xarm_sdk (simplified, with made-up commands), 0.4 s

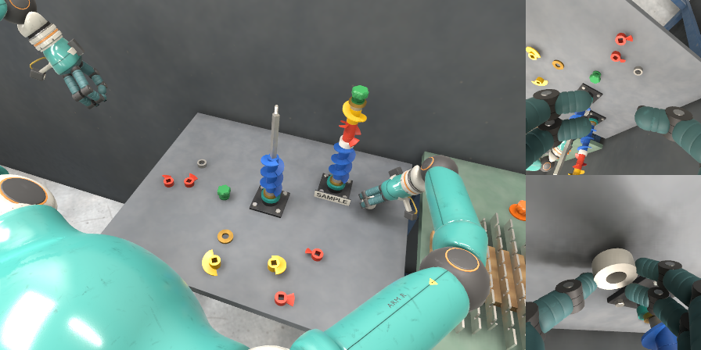R 709 -185 32, 16 48 -86, -84 52 13, 26, tips 0 -22 144, 12 25 146, -12 17 145. L 404 419 279, 22 -45 -87, 71 69 -18, 32, tips 0 25 130, 12 -24 131, -12 -24 130. Base. Camera 16 -261 763, 59 36 -72, 55 -84 3
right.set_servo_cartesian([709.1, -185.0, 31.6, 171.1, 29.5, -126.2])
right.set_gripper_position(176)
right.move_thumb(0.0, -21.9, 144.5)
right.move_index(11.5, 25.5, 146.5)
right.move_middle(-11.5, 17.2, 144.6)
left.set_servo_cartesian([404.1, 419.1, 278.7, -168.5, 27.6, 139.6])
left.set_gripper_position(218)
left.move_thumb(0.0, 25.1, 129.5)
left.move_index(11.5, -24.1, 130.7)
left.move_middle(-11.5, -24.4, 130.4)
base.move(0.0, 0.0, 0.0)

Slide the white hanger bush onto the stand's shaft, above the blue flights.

right.set_servo_cartesian([691.0, -179.2, 90.1, 170.8, 29.1, -126.3])
right.set_gripper_position(76)
right.move_thumb(0.0, -16.4, 142.6)
right.move_index(11.5, 17.2, 144.6)
right.move_middle(-11.5, 16.9, 144.5)
left.set_servo_cartesian([404.0, 419.1, 278.7, -168.5, 27.6, 139.6])
left.set_gripper_position(221)
left.move_thumb(0.0, 25.1, 129.6)
left.move_index(11.5, -24.2, 130.6)
left.move_middle(-11.5, -24.5, 130.3)
base.move(-0.1, 0.0, 0.0)
